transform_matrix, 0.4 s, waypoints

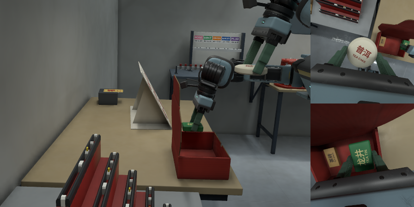R 600 -72 118, 28 0 -96, -1 -100 0, 52. L 517 272 386, 34 -1 -94, 0 -100 1, 78. Base. Camera 790 1085 484, -4 -97 -24, -100 3 4
right matrix: 0.961 -0.007 0.277 0.600 -0.007 -1.000 0.001 -0.072 0.277 -0.003 -0.961 0.118; gripper: 0.052
left matrix: 0.939 -0.001 0.344 0.517 0.001 -1.000 -0.005 0.272 0.344 0.005 -0.939 0.386; gripper: 0.078
base: 0.000 0.000 0.000

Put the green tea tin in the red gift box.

right matrix: 0.961 -0.006 0.277 0.599 -0.006 -1.000 0.001 -0.073 0.277 -0.003 -0.961 0.067; gripper: 0.049
left matrix: 0.939 -0.001 0.345 0.517 0.001 -1.000 -0.005 0.272 0.345 0.005 -0.939 0.386; gripper: 0.075
